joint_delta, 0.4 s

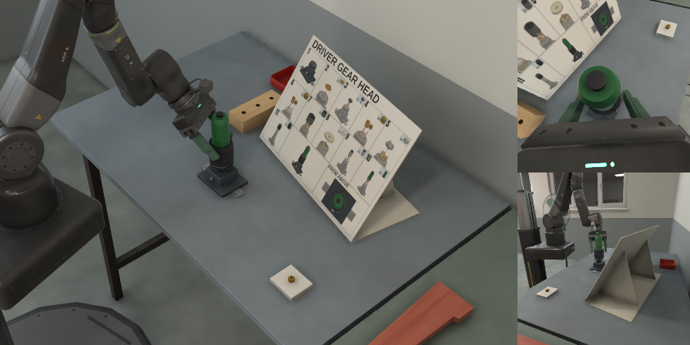R joints 19 41 122 -101 32 -27, 444 -245 894, 16 -61 -78, -97 -24 -1, 72. Torso joints 470. Base. Camera -607 -1080 2022, 61 42 -67, 57 -82 0

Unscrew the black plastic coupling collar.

R409544358948666411500 B500500500
